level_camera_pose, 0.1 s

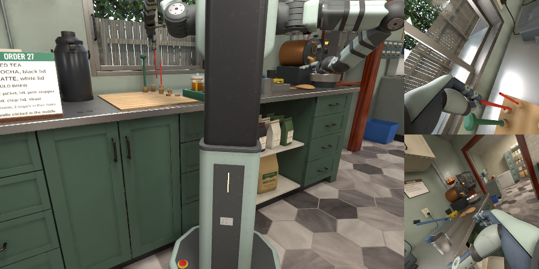R 539 39 1262, -53 18 83, 84 0 54, 81, tips 13 -16 101, 18 94 102, 3 95 103, -11 95 99. L -299 -61 1566, 0 100 1, 13 1 -99, 0, tips 13 -32 105, 21 -40 105, 5 -45 105, -9 -35 51. Base. Camera 1131, 0 30 95, 100 -1 0
R635510566447518583584500554081t500500500i500500500m500500500r500500500 L425485642500600501513501401000t500500500i500500500m500500500r500500500 B500500500

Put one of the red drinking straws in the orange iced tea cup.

R635510565447518583584500554080i500501499 L435479632500600501511501401001t499496499i499502500m500503498
